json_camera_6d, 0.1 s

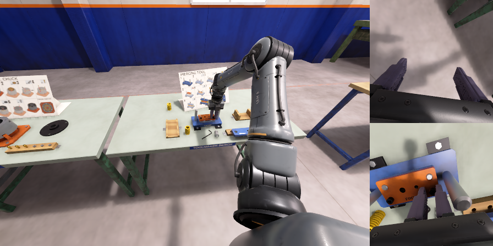R 200 -49 863, 0 73 68, 100 -4 4, 20. L -356 608 464, -15 48 87, 61 -65 46, 94. Base. Head -73 43. Camera 1505, 0 -73 -68
{"right": {"position": [0.200, -0.049, 0.863], "rotation": [-0.055, -0.680, 0.731, 0.998, -0.038, 0.040], "gripper": 0.020}, "left": {"position": [-0.356, 0.608, 0.464], "rotation": [-0.780, -0.593, 0.198, 0.608, -0.646, 0.461], "gripper": 0.094}, "base": [0.000, 0.000, 0.000], "head": [-1.278, 0.752]}

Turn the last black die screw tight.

{"right": {"position": [0.200, -0.049, 0.862], "rotation": [-0.479, -0.597, 0.643, 0.878, -0.328, 0.349], "gripper": 0.019}, "left": {"position": [-0.356, 0.607, 0.464], "rotation": [-0.780, -0.594, 0.198, 0.608, -0.646, 0.461], "gripper": 0.094}, "base": [0.000, 0.000, 0.000], "head": [-1.276, 0.752]}
